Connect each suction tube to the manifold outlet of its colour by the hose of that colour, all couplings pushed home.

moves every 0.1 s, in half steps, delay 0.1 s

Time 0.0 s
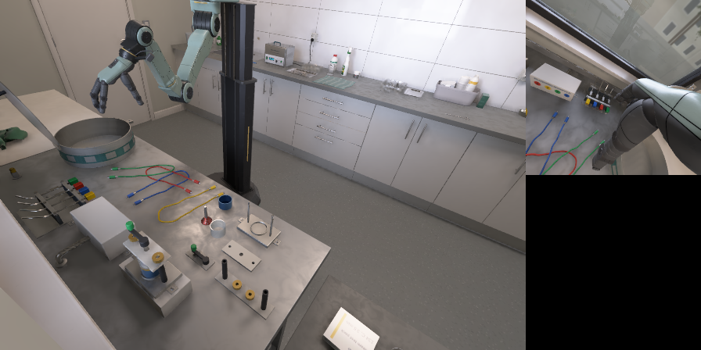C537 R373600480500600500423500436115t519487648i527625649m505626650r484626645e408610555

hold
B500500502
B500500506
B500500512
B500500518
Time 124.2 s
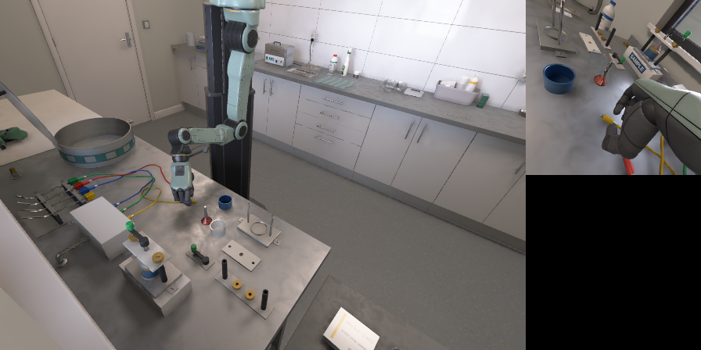C537 R437685445507600502507501400013t522534628i523579631m508552589r487548579e475648541

R500514500
R500512500
R500510500
R500510500
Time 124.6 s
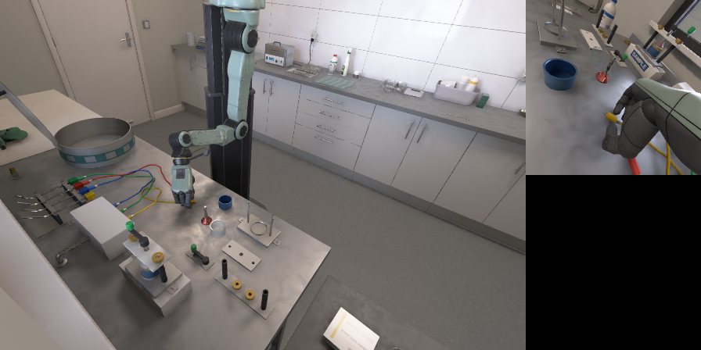C537 R437689445508600501507501400013t522534628i523579631m508552589r487548579e476648542

hold
R500504502500502500500
hold
R500504502500500500500
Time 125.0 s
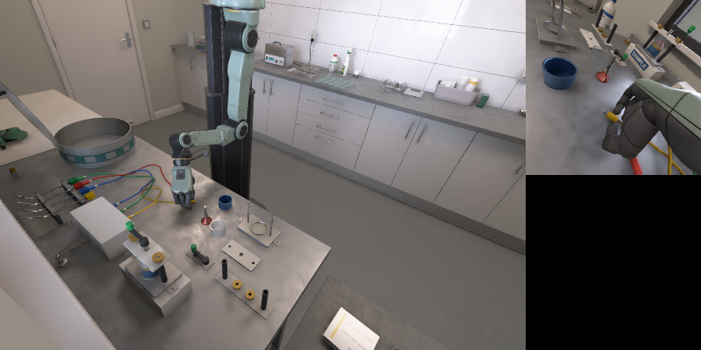C537 R437689445508600501506500400012t522534628i523578630m508552589r487548579e476648543

Ri500501501
Rt500501501i500499501
Rt500504501i500496501
Rt500504500
Rt500504500i501495500
Ri501495500
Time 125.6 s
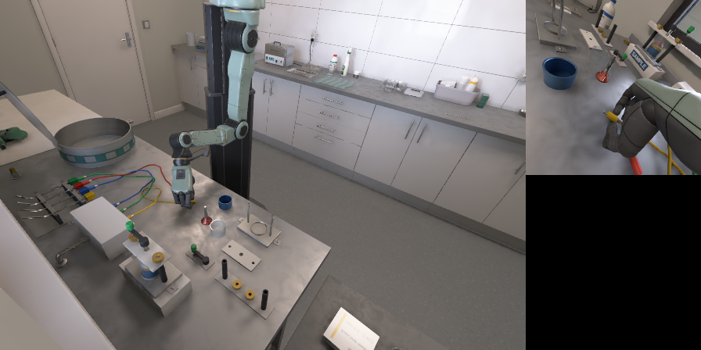C537 R437689445508600500506500400007t522537629i524575630m508552589r487548579e476648543

hold
Rt500502500i500496500
Ri500496500
R502504500t500498500i500501500
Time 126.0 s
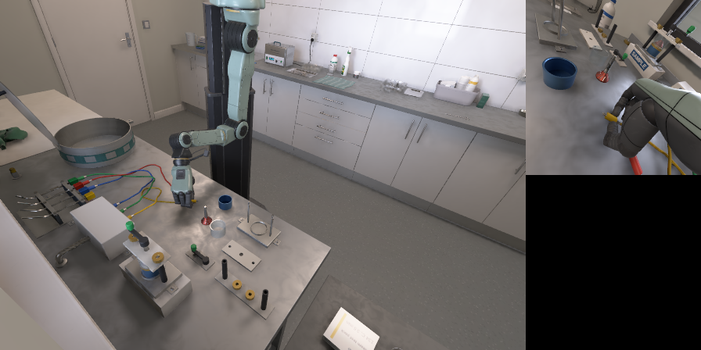C537 R437689445508600500506500400002t522540628i524570630m508552589r487548579e476648543

Rt501509495i502491495m500500499r500500499
Rt503521489i504481488m500500496r500500496
Rt504529483i505474482
Rm500500496r500500496
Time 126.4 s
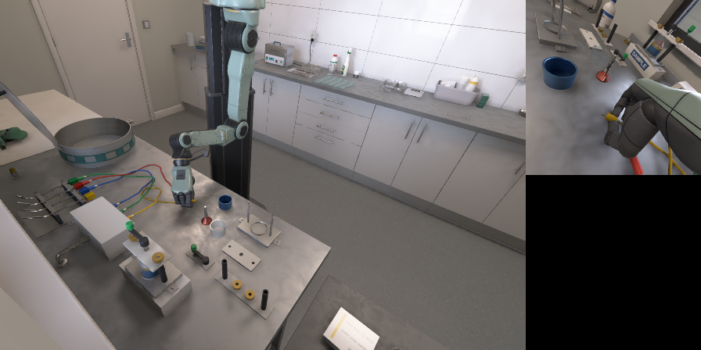C537 R437689445508600501506500400000t522542627i525568629m508552587r487548578e476648543

Rt505528484i506474482m500500496r500500497
Rt505527484m500500496r500500497
Rm500500496r500501497
Rm500500496r500501497
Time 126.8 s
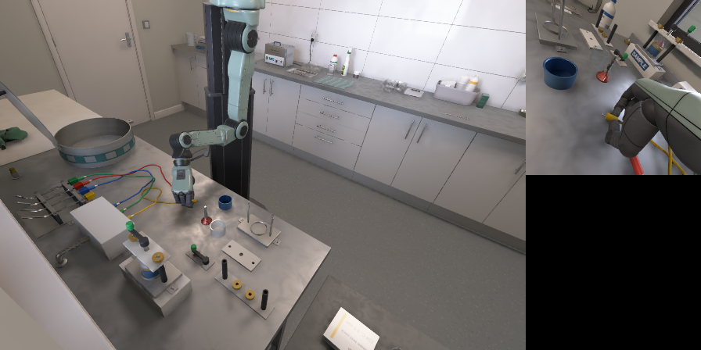C537 R437689445508600501506500400000t521543627i525568629m508552582r487548573e476648543

hold
Rm500501497r500501497
hold
hold
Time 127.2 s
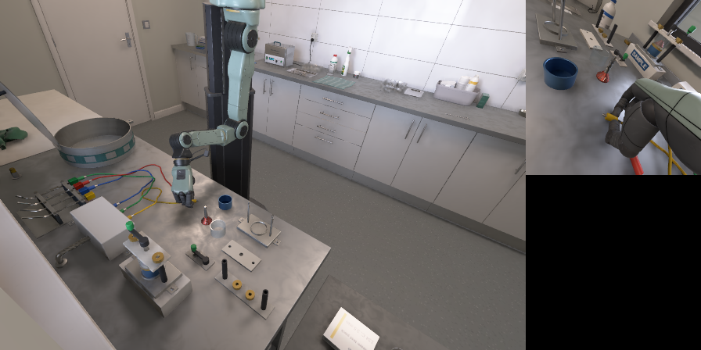C537 R437689445508600501506500400000t521543627i525568629m508553577r487550569e476648543

R498496500i506473481m500501499r500502499
R498488500
R494476499500506500500
R488464501500514500500
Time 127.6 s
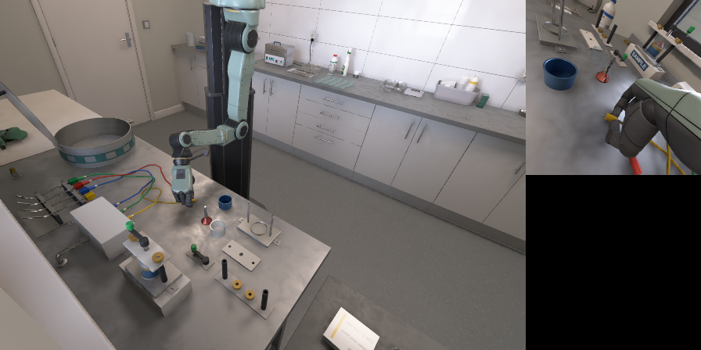C537 R437688445508600501506500400000t521543627i525568630m508554576r487552568e476648543

R474448501498528500500
R460434499498542500500
R452422500498546502500
R450418500496546501500
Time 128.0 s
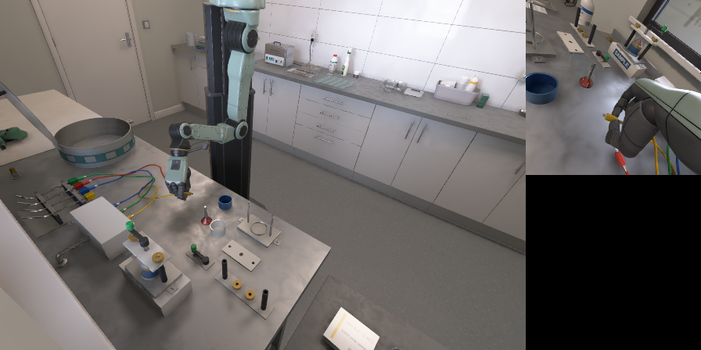C537 R430675445508600497481499402000t521543627i525568630m508554576r487552568e475648541

R447422502496548500500
R445430501496550500500
R441440501496550501500
R439446503496552503500
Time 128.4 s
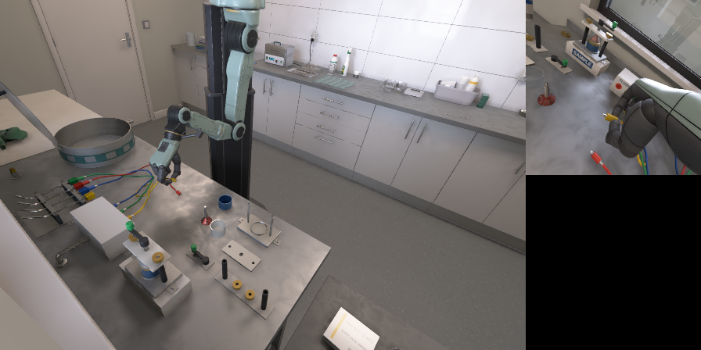C537 R418658445506599491446496416000t521543627i525568630m508554576r487552568e471647536

R431446502496552503500
R425450503496552503500
R421464504496552503500
R421482504496552501500
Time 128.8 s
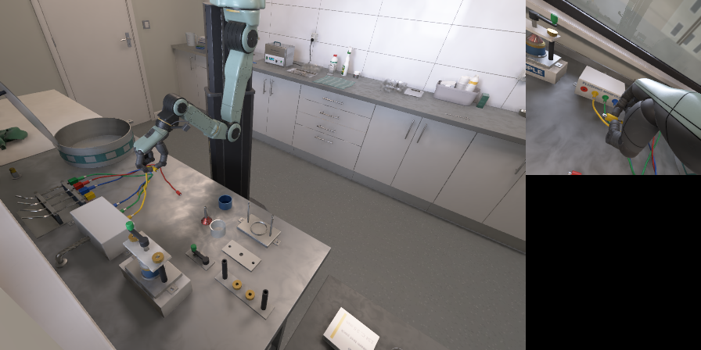C537 R402647445500599485417492445000t521543627i525568630m508554576r487552568e465645528

R421496504498554502500
R423504505498554504500t507527483i506473479
R425508503495552505500
R427514503495552505500
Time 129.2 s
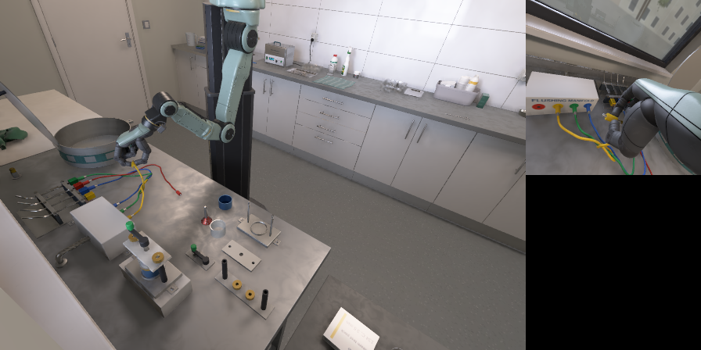C537 R386645446494598483403490478000t521543627i525568630m508554576r487552568e460643522

R427528505496552503500
R429540505496552503500
R437548504498552504500
R445556503498552504500
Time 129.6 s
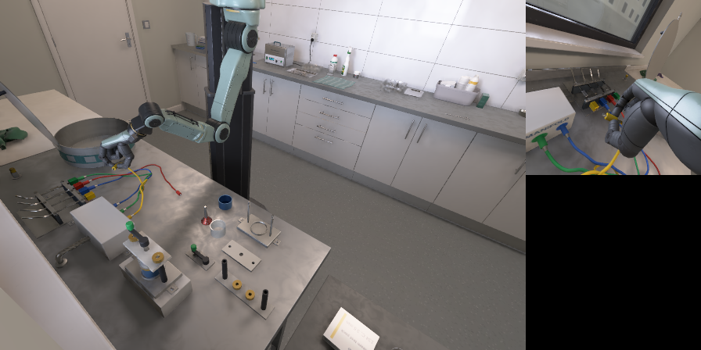C537 R369651447485597483402488519000t522543627i525568630m508554576r487552568e455639515

R453564504495552505500
R457568505495550505500
R463564504498542504500
R469554502498532504500
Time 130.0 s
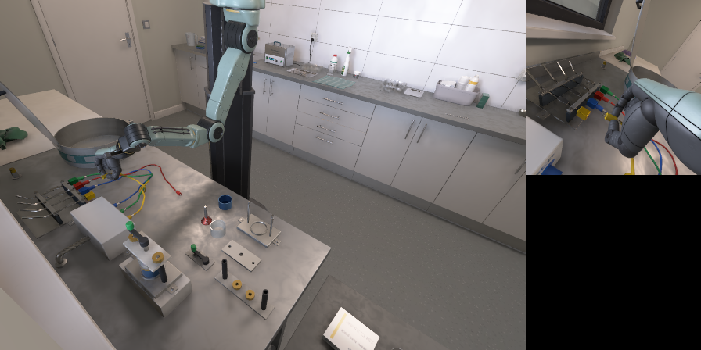C537 R357664448477596487418487556000t522543627i525568630m508554576r487552568e449634508

R484532502498520502500
R498510502
hold
hold
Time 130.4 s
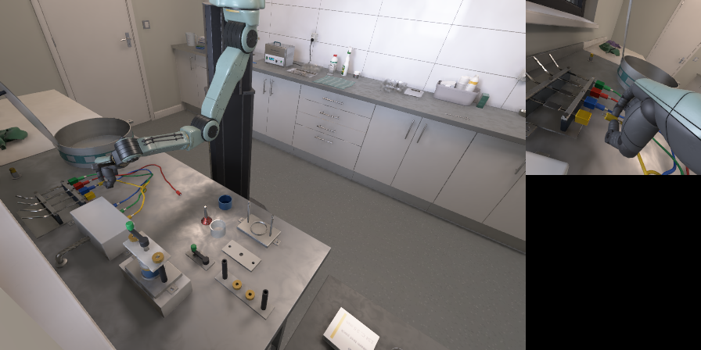C537 R353672448474596490429487569000t522543627i525568630m508554576r487552568e445631504

hold
Rt506527484
hold
R500500500
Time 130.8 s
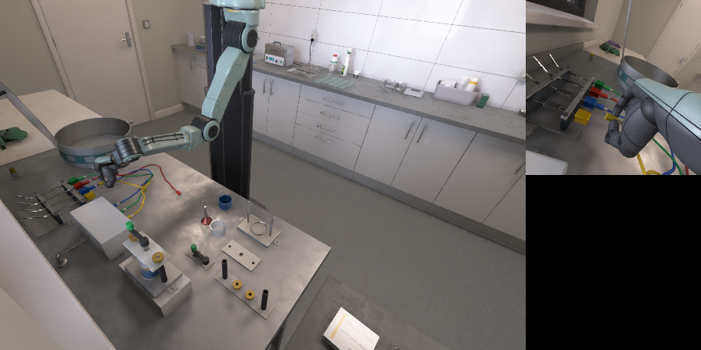C537 R353672448474596490428487569000t522543627i525568630m508554576r487552568e445631504

R498508498504500499500
R495522495511502493500
R493530493516502488500
R491528491516502488500
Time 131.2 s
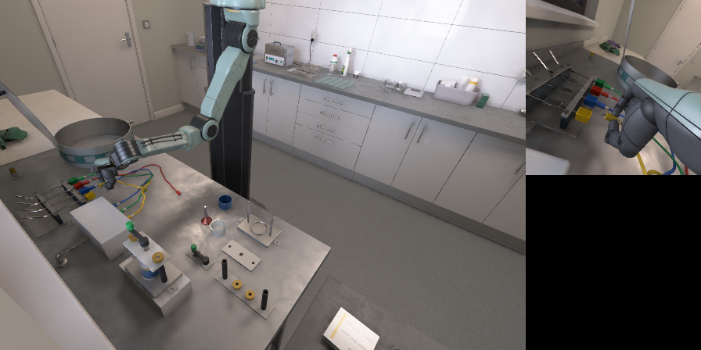C537 R353675448477597496429486569000t522543627i525568630m508554576r487552568e442627499

R491522491513502490500
R493510491
R493502491
R493500491500500500500
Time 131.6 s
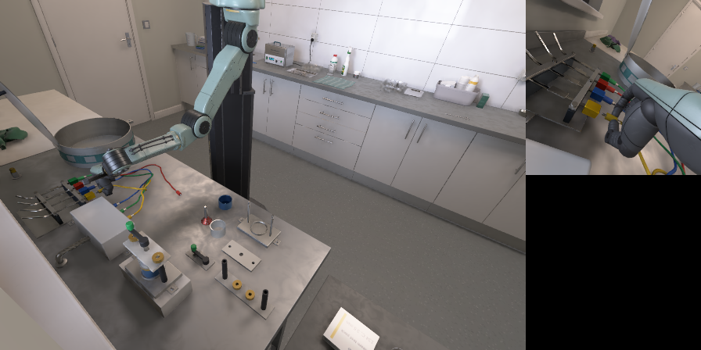C537 R351679446483598504429485568000t522543627i525568630m508554576r487552568e438622494

R493498491
R495500491
R495500491500498500500
R493500491500496500500
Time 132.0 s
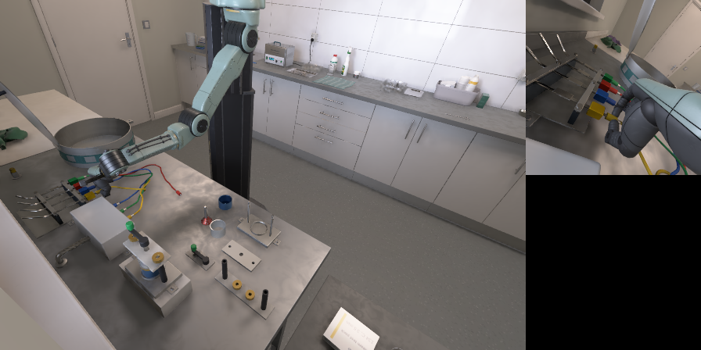C537 R350679444483598504429485568000t522543627i525568630m508554576r487552568e437619492

R493500489500494500500
R492500485
R492502483500496500500
R492500481500494500500
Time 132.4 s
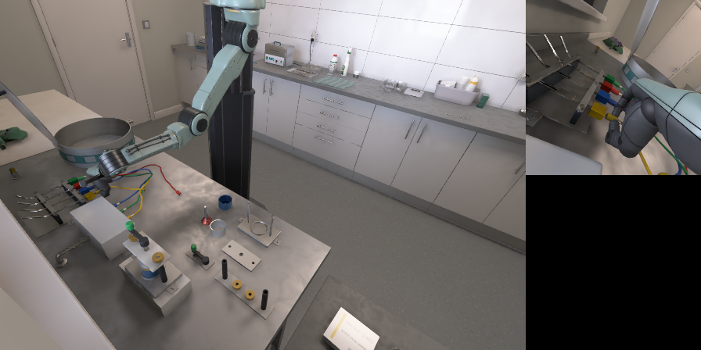C537 R349679444483599504427485567000t521543627i525568630m508554576r487552568e436618492

R491500479500494500500t505527483i506473480
R489502476500494500500
R489502474502494500500
R491502473502494498500
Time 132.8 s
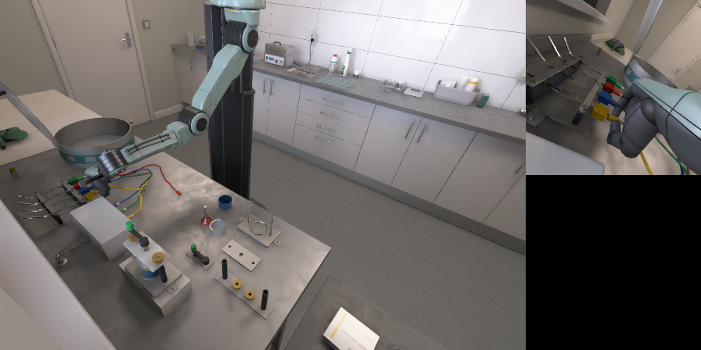C537 R348679443483598504425485564000t518544626i525568630m508554576r487552568e436617491

R495502477500494498500
hold
R495502477
hold
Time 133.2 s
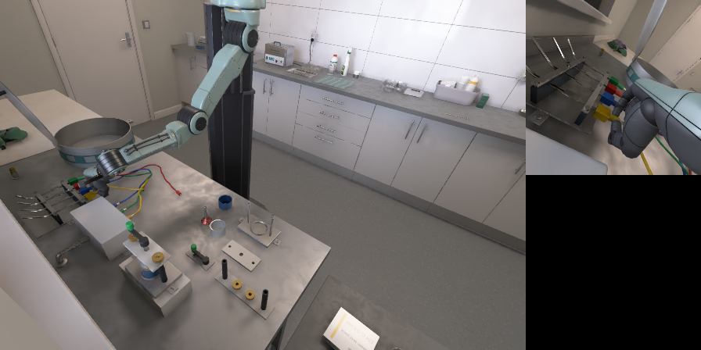C537 R348679442484599503424485563000t517545626i525568630m508554576r487552568e435617491

R495502479
hold
hold
R498502486502500500500
R501502492502502500500
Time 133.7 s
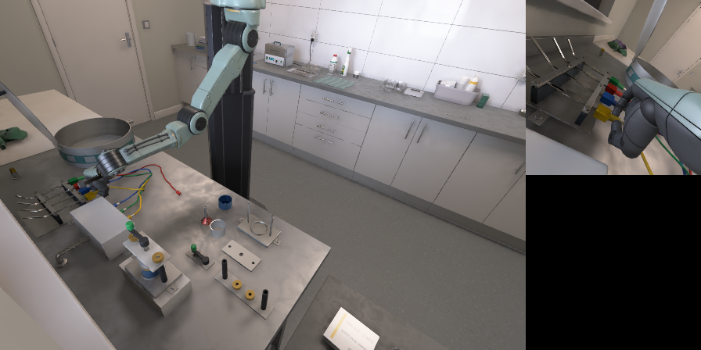C537 R348679442483599503425485564000t517545626i525568630m508554576r487552568e435617491

R502502498500504500500
R505500505500504500500
hold
R506502503
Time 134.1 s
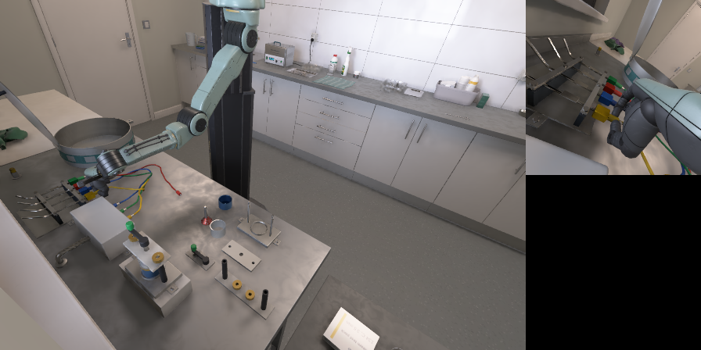C537 R348679442483598503427485566000t519544626i525568630m508554576r487552568e436618491

hold
hold
R502498500500500500500
hold
hold
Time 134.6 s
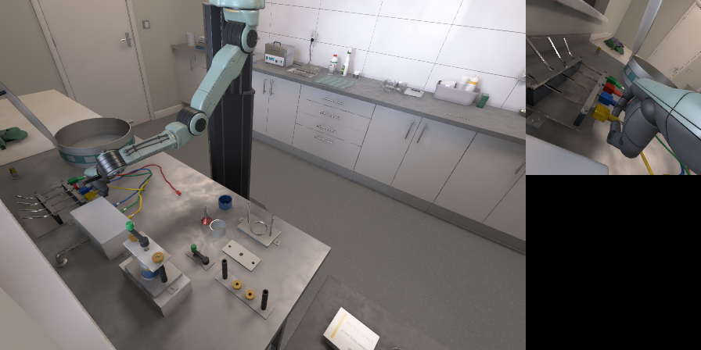C537 R348679442483599504427485567000t519544627i525568630m508554576r487552568e436618491

R502500502
R500500500
hold
hold
hold
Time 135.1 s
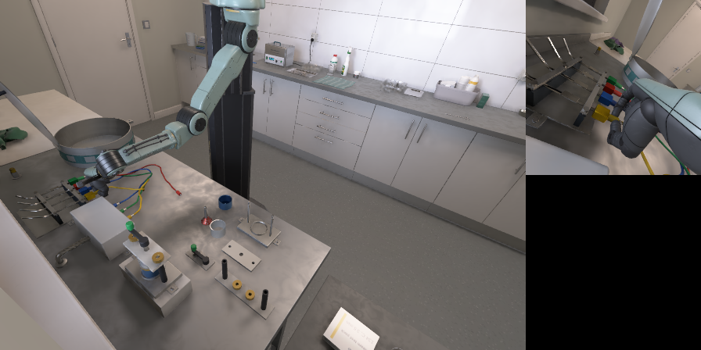C537 R348679442483599504427485567000t518544627i525568630m508554576r487552568e435617491

R502500502t506519489i504480487
R504500502t502506497i501493497
R505502505t500499500i500499500
Ri500501500
hold
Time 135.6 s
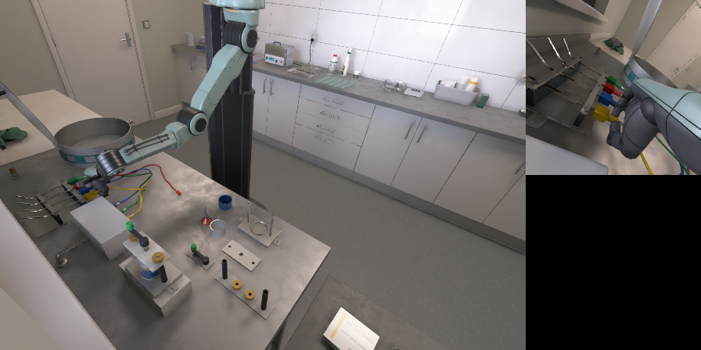C537 R349679443483598503427485566001t519541627i525569631m508554576r487552568e436618491

Rt499500499i500500499
Rt499498499i500502499
Rt501493501i499508499m500499504r500498504
Rt503490503i499511500m500499507r500497507
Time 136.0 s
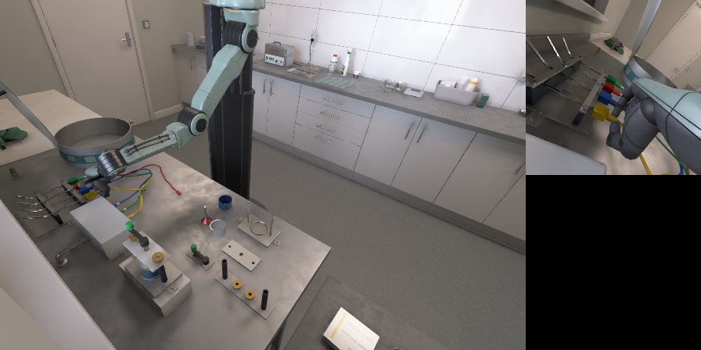C537 R349679443483599504427485566004t518540626i525571630m508554576r487552568e436618492

R500500500t504494502i499507501m500500507r500497508
Rt502499501i499505501m500500507r500499507
Rt501502500m499499506r500500505
Ri499502501m499499505
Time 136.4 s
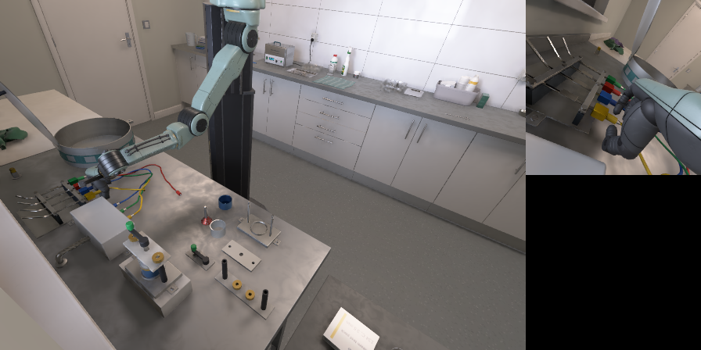C537 R349679443483598504427485566014t522533629i524579630m508553585r487548577e436618491

R500502502
hold
hold
R502500502
R504494502i499500501
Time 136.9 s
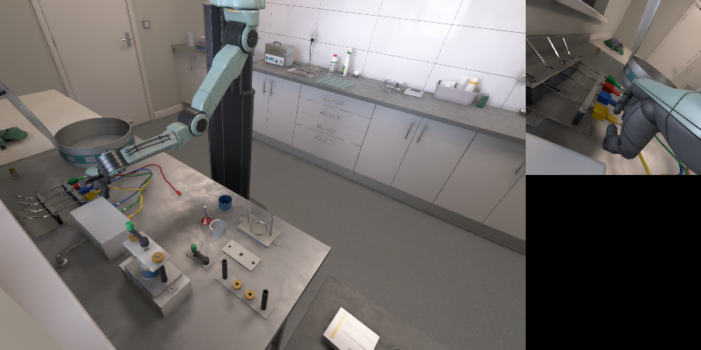C537 R349679443483598504427485566013t522534629i523580630m507552589r487549579e436618492

R504486502i500499500
R506476501
R510472503500498500500
R520468504500486498500
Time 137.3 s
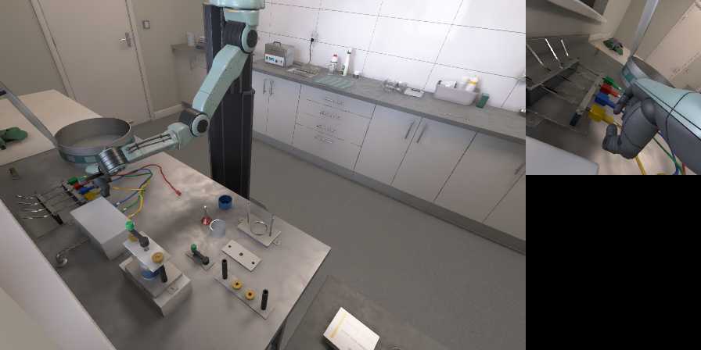C537 R350676444483598504427485566013t522534629i523580631m507552589r487549579e437620493

R529468508500476496500i500499500
R537470513500470496500
R544478516501466494500
R550484516501462492500
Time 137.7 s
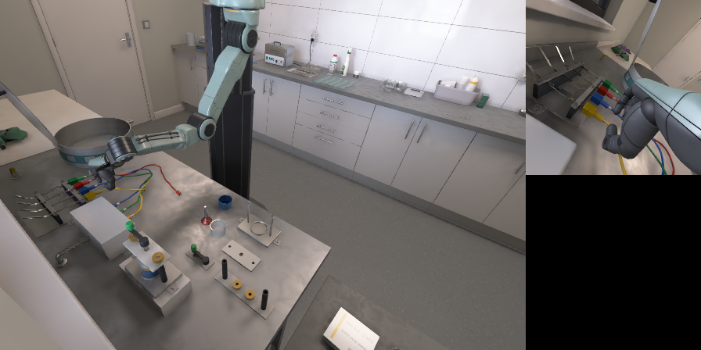C537 R356669445485599501417487554012t522534629i523579631m507552589r487549579e444628500

R558488519501458492500
R566492522499454492500
R572496523499450492500
R575498525501448492500
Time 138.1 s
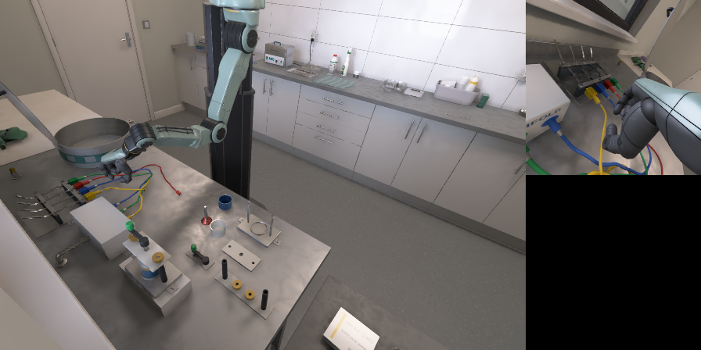C537 R369666449491600497403492524012t522534629i523579631m507552589r487549579e454638513

R577500528499448494500
R579500528499446494500
R581504528499446494500
R581510528499446494500
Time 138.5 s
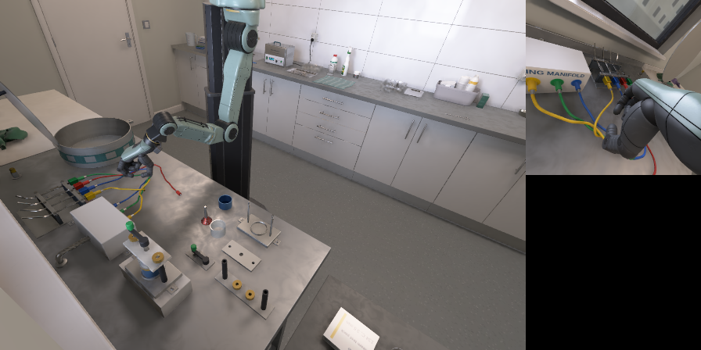C537 R387665455496600495402496483012t522534629i523579631m507552589r487549579e466645530

R579520526501446494500
R577532526500446496500
R570542523499450496500
R558548519499460496500
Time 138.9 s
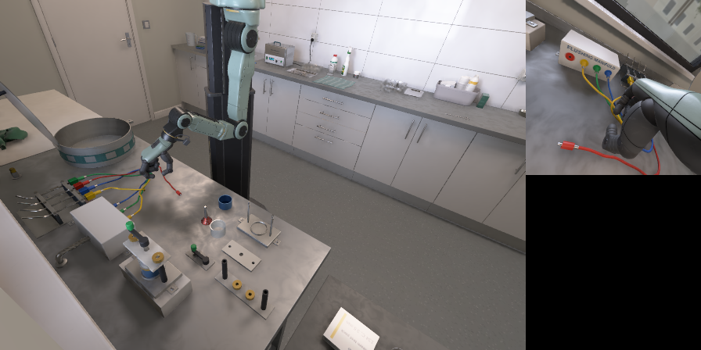C537 R405669462501600495417498444012t522534629i523579631m507552589r487549579e477648545

R539542513499472496500
R517522506
R504506502500498498500
hold
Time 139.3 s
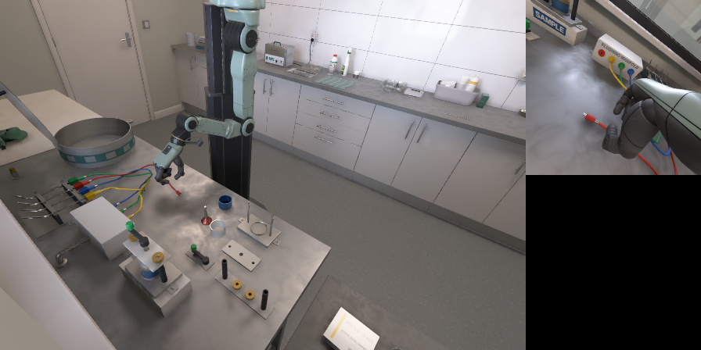C537 R414677465504600495431499428012t522534629i523579631m507552589r487549579e484648553

hold
hold
R507508493
R514518486
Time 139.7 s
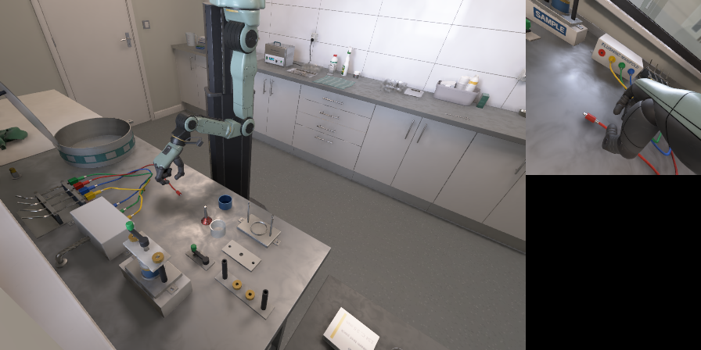C537 R414678464505600495431500428012t522534629i523579631m507552589r487549579e484648553

R521526480500502498500
R525528479
R518526482500502500500
R511522489
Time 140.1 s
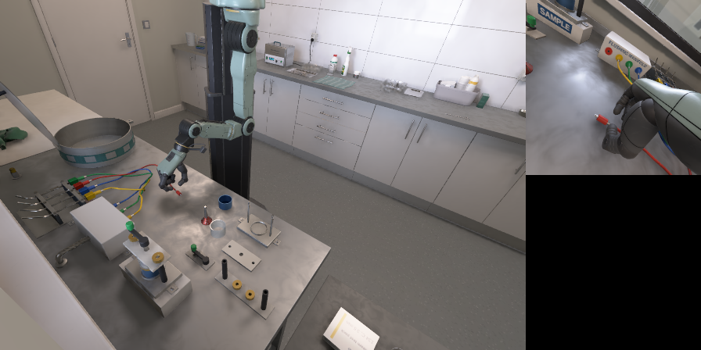C537 R419683460505600495430500428012t522534629i523579631m507552589r487549579e484648554

R507520495
R502518498
R500514500
R500512500
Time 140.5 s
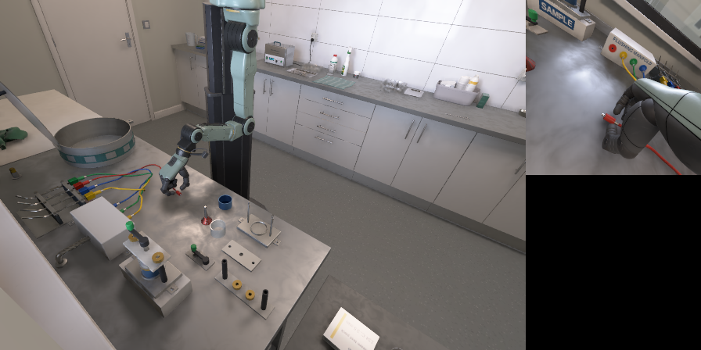C537 R420687459505600495430500429012t522534629i523579631m507552589r487549579e485648555

R500512500
R500510500
hold
R502506500
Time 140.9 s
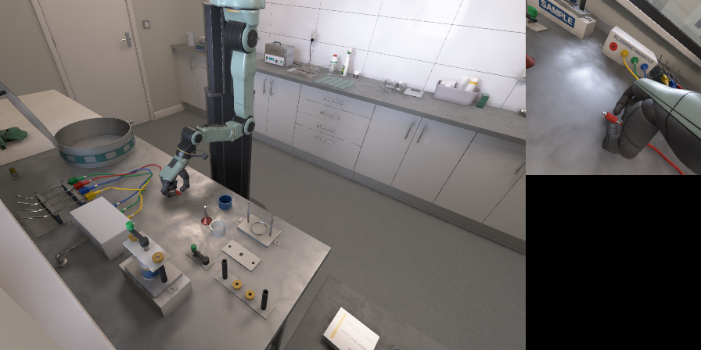C537 R420689459505600495430500429012t522534629i523579630m507552589r487549579e485648555

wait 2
R502506502497500494500t500503500i500497500
R500506502493500491500t500504500i500495500
R500506500493500493500
R502506500495500493500i500496501
